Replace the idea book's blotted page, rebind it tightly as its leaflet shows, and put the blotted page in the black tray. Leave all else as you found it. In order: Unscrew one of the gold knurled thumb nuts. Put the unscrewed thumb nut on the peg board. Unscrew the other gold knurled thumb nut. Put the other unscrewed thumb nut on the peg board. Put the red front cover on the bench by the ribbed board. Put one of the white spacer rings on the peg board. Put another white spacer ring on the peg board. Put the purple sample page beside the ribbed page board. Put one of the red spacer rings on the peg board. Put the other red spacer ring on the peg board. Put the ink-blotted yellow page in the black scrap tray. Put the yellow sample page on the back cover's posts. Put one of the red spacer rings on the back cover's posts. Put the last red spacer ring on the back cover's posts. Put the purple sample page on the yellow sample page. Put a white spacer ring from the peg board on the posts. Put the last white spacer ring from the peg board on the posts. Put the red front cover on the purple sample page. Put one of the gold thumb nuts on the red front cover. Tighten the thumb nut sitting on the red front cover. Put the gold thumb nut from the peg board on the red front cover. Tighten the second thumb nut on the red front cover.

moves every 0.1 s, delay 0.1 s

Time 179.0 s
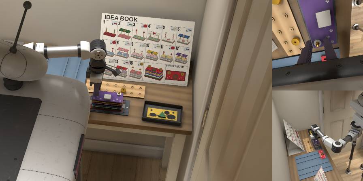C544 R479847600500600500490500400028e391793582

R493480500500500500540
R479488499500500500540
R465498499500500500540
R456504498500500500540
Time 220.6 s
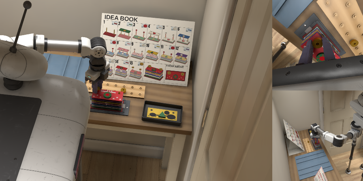C544 R479844600500600500563500578024e391777579

R501500500500555500500
R501500500500555500500
R501500500500554500500
R501500500500554500500
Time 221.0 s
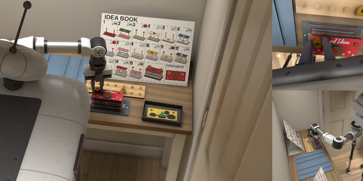C544 R479844600500600500599500512024e391782580

R501500500500555500500e499514503
R501500500500555500500
R501500500500555500500
R501501500500555499500
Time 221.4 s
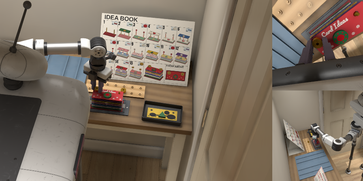C544 R479844600499600500580500439024e391787581

R501501500500555499500
R501501500500554499500
R502500500500554500500
R502500500500555500500
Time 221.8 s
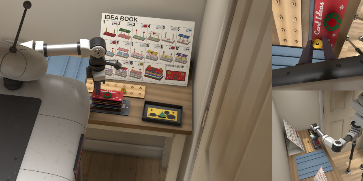C544 R478844600500600500515500401024e390791582

R502501500500555500500
R502501500499555499500
R501501499499555499500e500510501
R501501499500555499500
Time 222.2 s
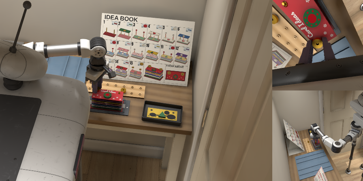C544 R478844600500600500442500419024e391793582

R501501499500554500500
R501500500500554500500
R501501499499554500500
R501501499499551500500
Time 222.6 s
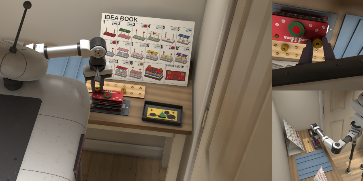C544 R479844600500600500402500482024e391796583

R501501499500547500500e501508501
R501501499500541500500
R501500500500537500500
R501500500499531500500
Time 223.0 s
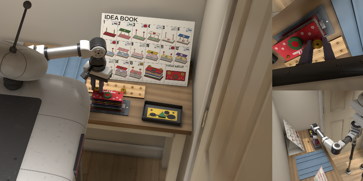C544 R479844600500600500410500544023e391799583

R501501500500527500500
R501501499500522500500
R501501499500517499500
R501500499500510500500
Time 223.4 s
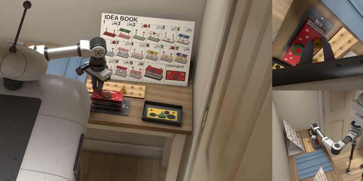C544 R479844600500600500431500572022e392799583

hold
hold
R501500500500501499511
hold
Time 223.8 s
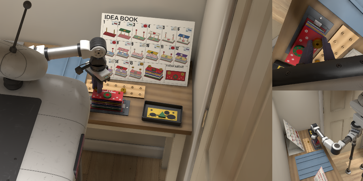C544 R479844600500600500434500575023e392800583

hold
hold
hold
hold
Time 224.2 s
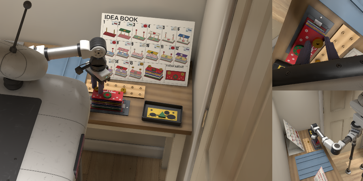C544 R479844600500600500435500576034e392800583

hold
R499495499
R500489500500498500500e500485499
R504489502500490500500e505477500
R509493505500481500500e507480501
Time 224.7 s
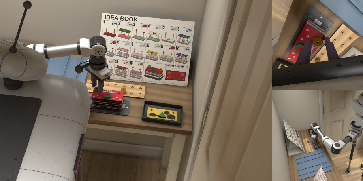C544 R479841600500600500433500574034e391797583

R513497506500472500500
R514498507500467500500
R515499508500464500500
R516499508500464500500
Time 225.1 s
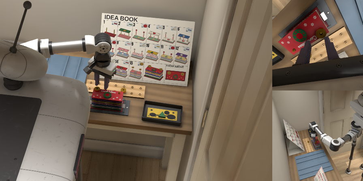C544 R484840603500600500409500542034e396791584

R516500508500463500500
R515501508500464500500
R515502508500464500500
R515502508500463500500
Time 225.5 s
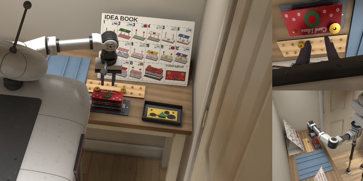C544 R490840606500600500400500492034e402789586

R516503508500463499500
R516504508500464500500
R516504508500464500500
R516505508501464500500
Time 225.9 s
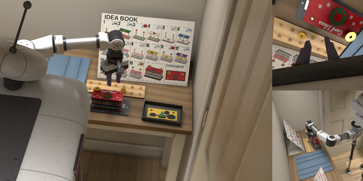C544 R497841610500600499418499443034e409787587

R515507508501463500500
R515508508501464500500
R515512508500464500500
R514515508500466499500
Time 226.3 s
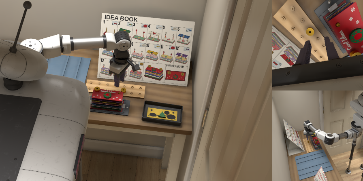C544 R503844613499600500456500410034e416786588

R511519506500473499500
R508520504501482500500
R504514502500491500500
R502505500500497500500
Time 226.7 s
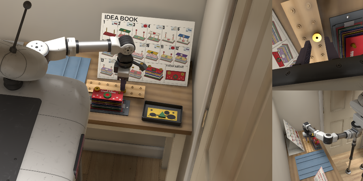C544 R507852615500600500489500401034e421789589

R500500500
hold
R500502500
R500508501
